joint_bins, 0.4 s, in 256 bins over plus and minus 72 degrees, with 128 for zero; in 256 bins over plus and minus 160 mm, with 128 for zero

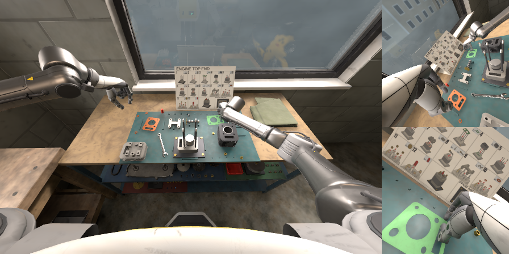R joints 45 34 -54 73 31 -49 49, 784 -211 9, 3 5 -100, 100 8 4, 2, tips 18 38 122, 19 64 124, 7 47 73, -11 45 64. L joints 53 85 -48 130 77 -55 27, 574 290 297, 0 0 -100, -82 58 0, 11, tips 15 -31 134, 17 -70 135, 7 -47 80, -11 -44 71. Torso joints 822. Base. Head 0 50. Camera 132 1 666, 64 0 -77, 0 -100 0

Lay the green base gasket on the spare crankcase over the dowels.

129 130 129 132 129 125 128 1 128 128 128 128 128 128 128 128 125 128 129 126 128 128 128 128 128 128 128 27 128 128 128 128 128 128 128 128 128 128 128 128 128 128 128 128 128 128
